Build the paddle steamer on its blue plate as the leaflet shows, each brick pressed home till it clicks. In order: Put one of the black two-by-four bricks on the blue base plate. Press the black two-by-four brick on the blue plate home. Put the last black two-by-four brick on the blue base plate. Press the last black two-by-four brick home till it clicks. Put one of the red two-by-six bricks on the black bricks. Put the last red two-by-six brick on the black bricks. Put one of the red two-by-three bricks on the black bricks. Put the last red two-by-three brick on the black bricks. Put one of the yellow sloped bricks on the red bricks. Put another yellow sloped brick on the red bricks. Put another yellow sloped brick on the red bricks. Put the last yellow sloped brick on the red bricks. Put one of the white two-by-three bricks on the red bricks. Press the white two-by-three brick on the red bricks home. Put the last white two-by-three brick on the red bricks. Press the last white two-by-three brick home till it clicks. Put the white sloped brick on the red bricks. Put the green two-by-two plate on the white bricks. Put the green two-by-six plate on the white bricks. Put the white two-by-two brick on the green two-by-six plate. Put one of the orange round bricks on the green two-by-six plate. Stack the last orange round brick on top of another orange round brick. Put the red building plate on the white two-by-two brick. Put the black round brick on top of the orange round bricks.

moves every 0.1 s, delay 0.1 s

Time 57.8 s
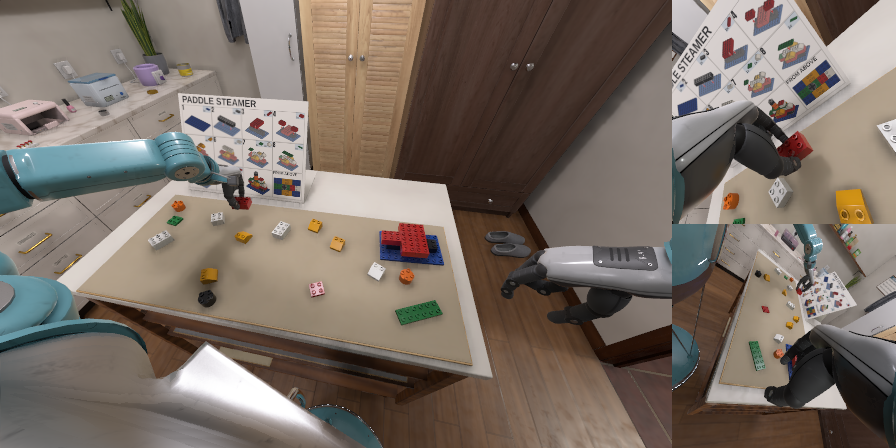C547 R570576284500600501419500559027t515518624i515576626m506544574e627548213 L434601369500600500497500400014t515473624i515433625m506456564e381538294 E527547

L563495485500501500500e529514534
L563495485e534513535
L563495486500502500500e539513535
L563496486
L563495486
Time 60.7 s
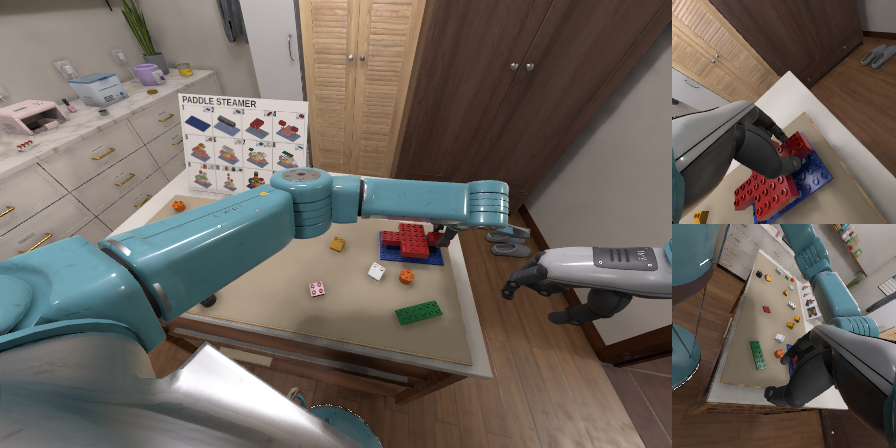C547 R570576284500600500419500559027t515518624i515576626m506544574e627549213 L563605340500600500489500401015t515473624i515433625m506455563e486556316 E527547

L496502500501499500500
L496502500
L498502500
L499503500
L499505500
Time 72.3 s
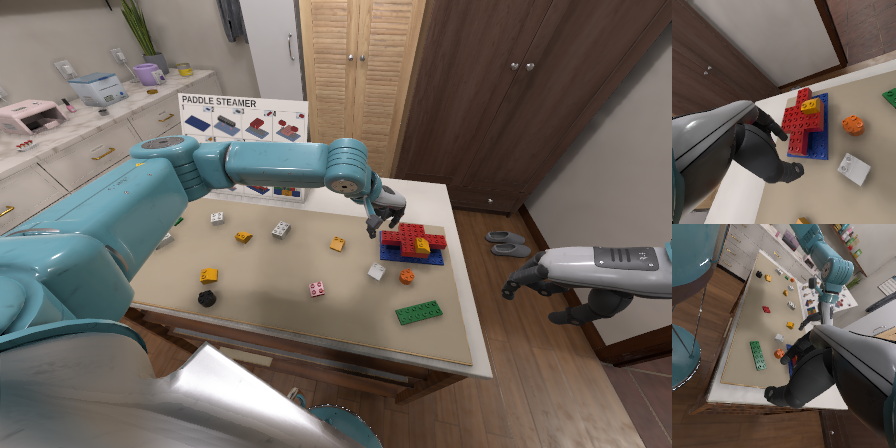C547 R570576284500600500419500559027t515518624i515576626m506544574e627548213 L523597339499600501409500458027t515482624i515424625m507456574e427549327 E527547

L469510506499534500500
L469510506500535500500
L470510506500535500500
L471511506499534500500
L476514505499528500500
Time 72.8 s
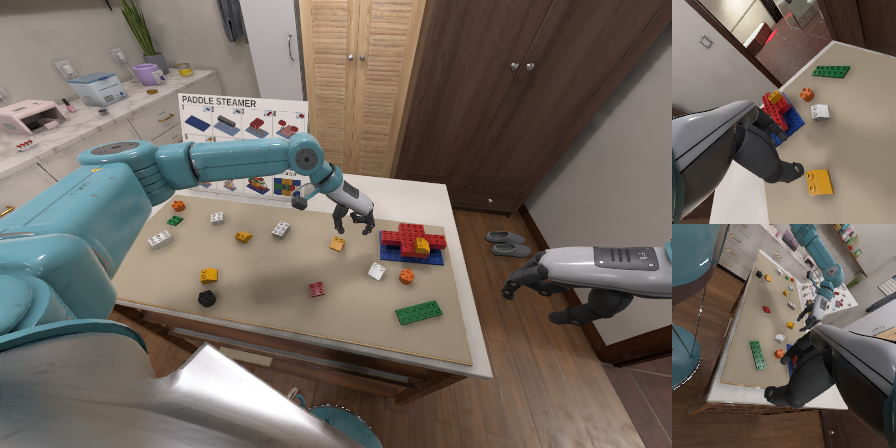C547 R570576284500600500419500559027t515518624i515576626m506544574e627548213 L508602341500600501401500514027t515482624i515424625m507456574e417550324 E527547

L482515503500521500500
L490510501500512500500
hold
hold
L500501500
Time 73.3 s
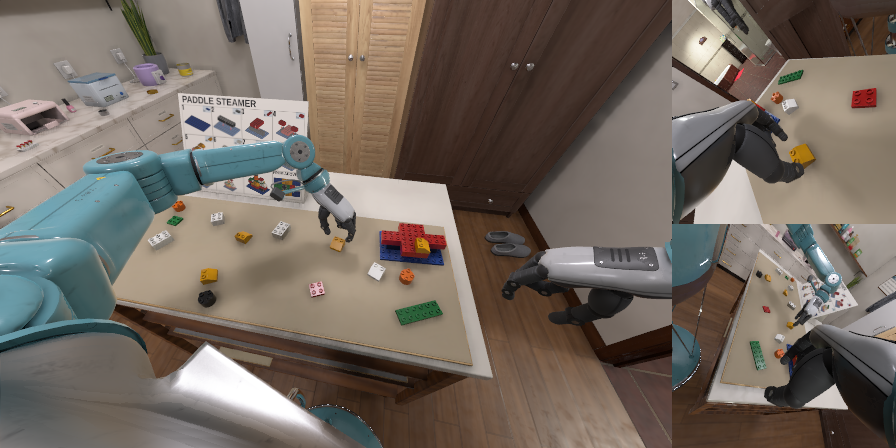C547 R570576284500600500419500559027t515518624i515576626m506544574e627548213 L500607343501600499410501544027t515482624i515424625m507456574e417553323 E527547

hold
hold
hold
L500508500
L499516500501500501500t500497500i500503500
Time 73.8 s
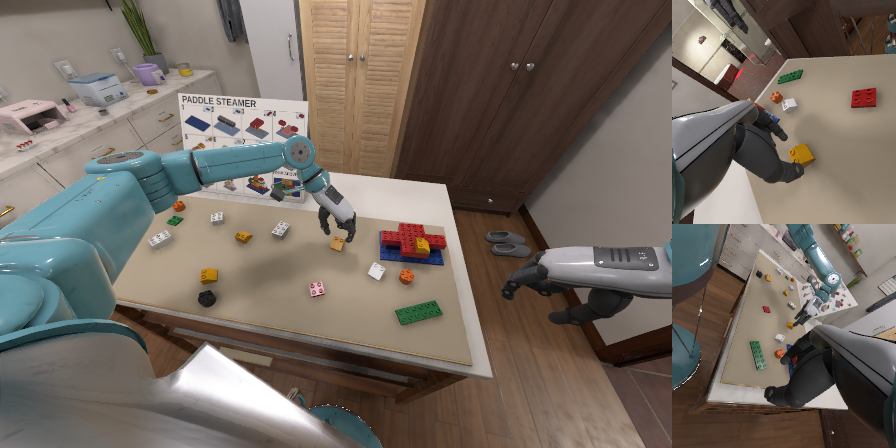C547 R570576284500600500419500559027t515518624i515576626m506544574e627548213 L500607343501600500410501544027t515482624i515424625m507456574e417553323 E527547

L499517500t500495500i500505500e502503500
L500512500t500495500i500505500
L500506500t500495500i500505500
Lt500496500i500505500
Lt500496500i500505500
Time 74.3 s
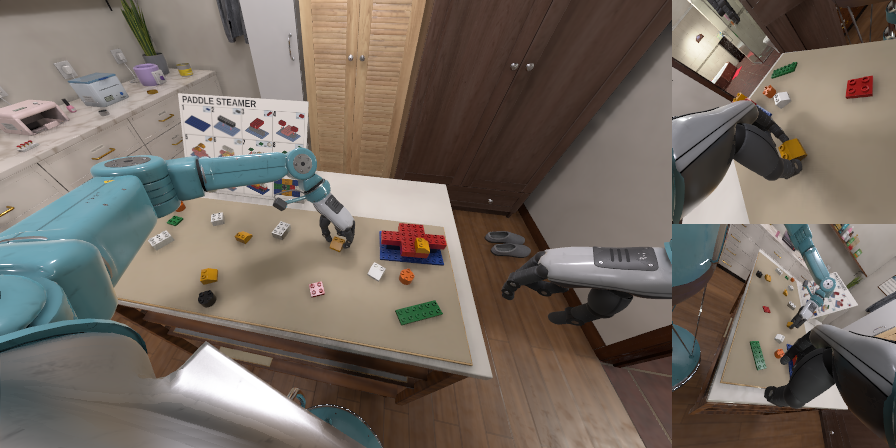C547 R570576284500600500419500559027t515518624i515576626m506544574e627549213 L500614343500600500410499544018t515476625i515431626m507456574e418555323 E527547

Lt500499500i500501500
Lt500492498i501508498m500500499
L500498501t501483495i502516495m500500497
L502488501t502478493i503522492
L505478500500497500500i503521493m500500497
L513475501500484500500t502478494i504522493m500500497
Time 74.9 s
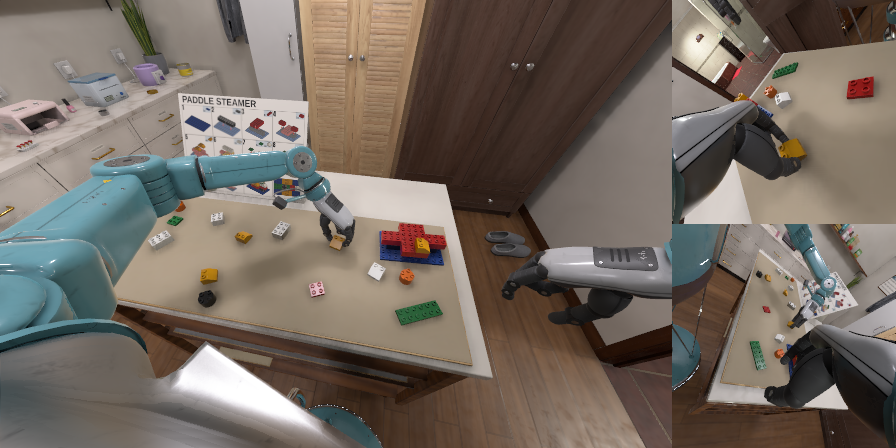C547 R570576284500600500419500559027t515518624i515576626m506544574e627549213 L501610343500600501410500544014t515474624i515433625m507456571e418553324 E527547

L521477502500472500500m500500497
L528482503500467499500m500500497
L532486503500465499500e511489506
L533490503499465500500m500500497e518490508
L533492503500465500500
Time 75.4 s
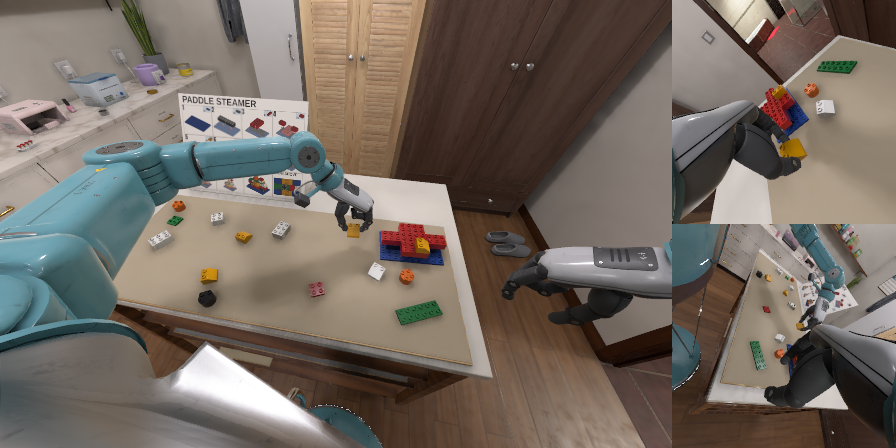C547 R570576284500600500419500559027t515518624i515576626m506544574e627549213 L512601344499600500400499498014t515474624i516433625m507456567e420549325 E527547

L534493503500465499500m500500497
L535493504500465499500
L535494504501465499500
L534495504501464500500
L534496504500464500500
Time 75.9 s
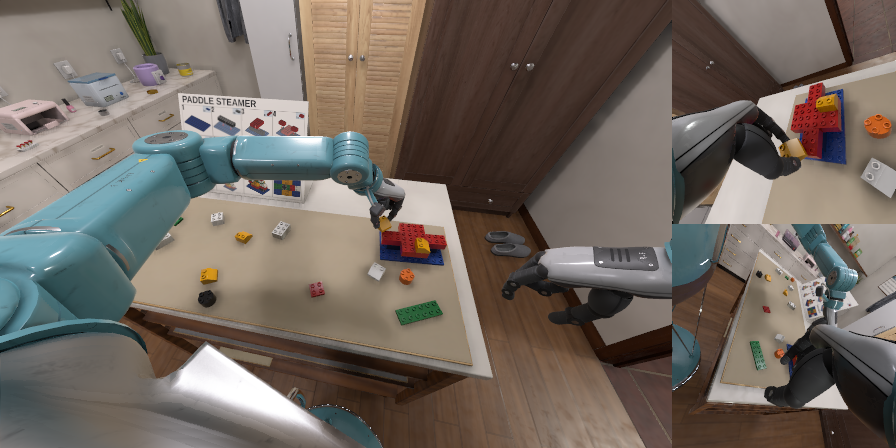C547 R570576284500600500419500559027t515518624i515576626m506544574e627548213 L530597346500600500421500439014t515474624i516433625m507456563e438548329 E527547

L534497504500465500500e558498496
L534499503501465500500
L533502503501466501500
L525510502500474501500
L516516501500484500500
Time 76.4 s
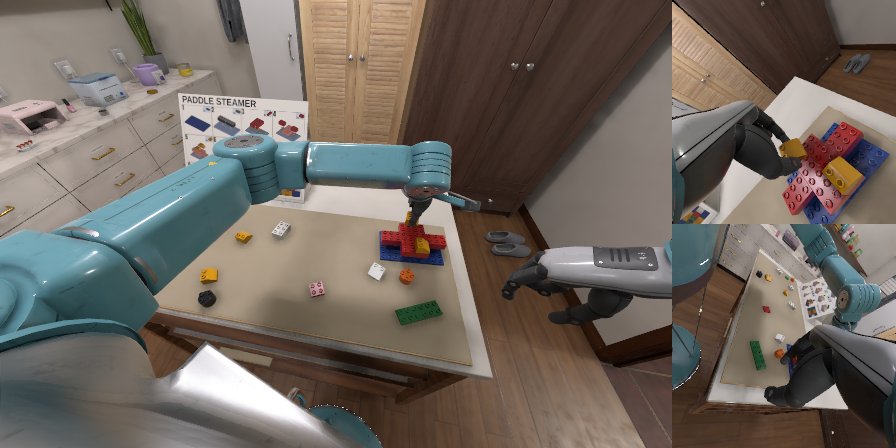C547 R570576284500600500419500559027t515518624i515576626m506544574e627548214 L549596349500600500474500403014t515474624i516433625m507456563e468548326 E527547

L507513500500492500500
hold
hold
L500500500
hold
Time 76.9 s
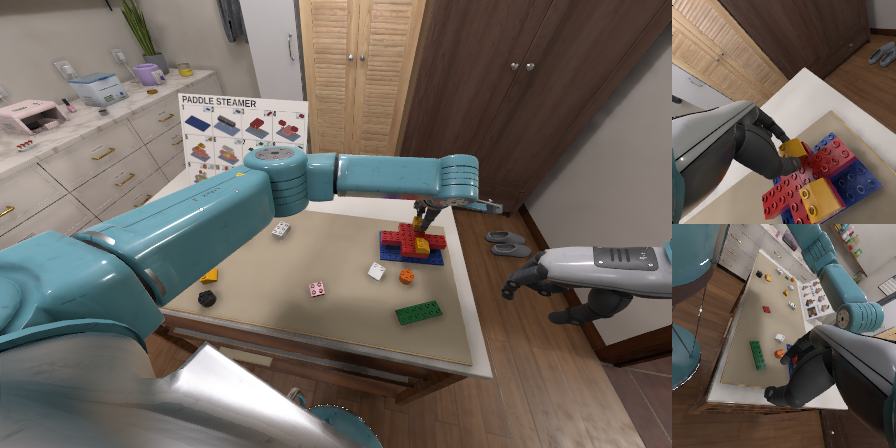C547 R570576284500600500419500559027t515518624i515576626m506544574e627549213 L553600349500600500489500401014t515474624i516433625m507456563e476550322 E527547

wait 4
L500502500501498501500t503478493m500499499
L501504500501497501500
L501506500
L500506500
hold
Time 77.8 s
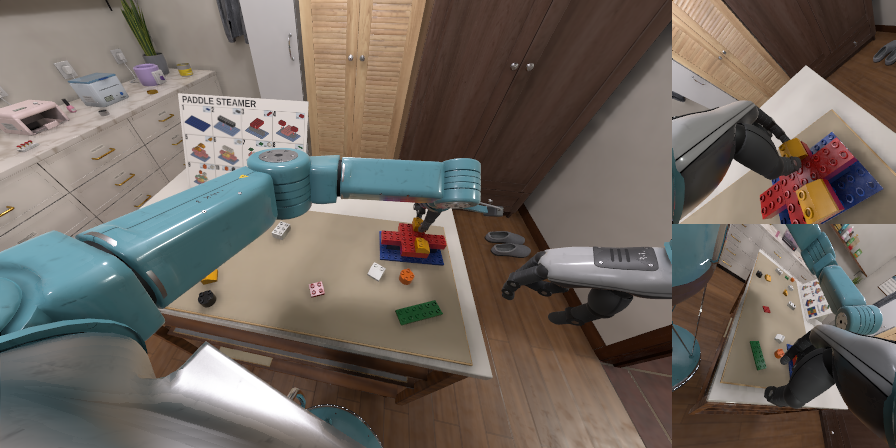C547 R570576284500600500419500559027t515518624i515576626m506544574e627549213 L553602349499600501492501400015t516474624i516433625m507455562e478551322 E527547

hold
hold
L500502500
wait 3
L500504498499500501500
L500507496
L500509494
L499511493
